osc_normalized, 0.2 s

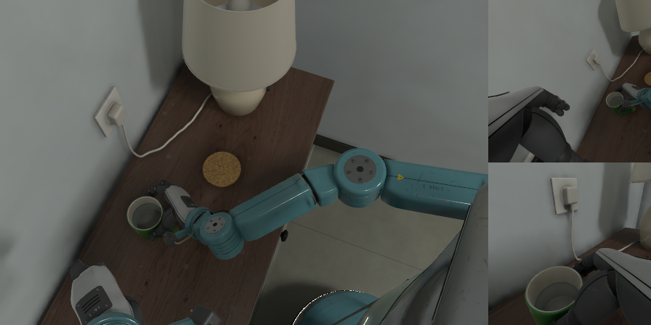R 634 219 67, 42 58 -70, 81 -58 0, 88, tips 15 -5 124, 21 97 126, 4 100 125. L 445 346 382, 0 0 -100, -100 0 0, 96, tips 15 12 123, 21 -106 124, 4 -106 125. Camera 298 276 957, 29 -30 -91, -69 -73 2

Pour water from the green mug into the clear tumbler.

[0.000, 0.000, 0.000, 0.000, 0.000, 0.000, -0.70, 0.000, -0.008, 0.001, 0.000, -0.015, 0.002, 0.000, -0.017, 0.000, 0.000, 0.000, 0.000, 0.000, 0.000, 0.000, -1.00, 0.000, 0.000, 0.000, 0.000, 0.000, 0.000, 0.000, 0.000, 0.000]
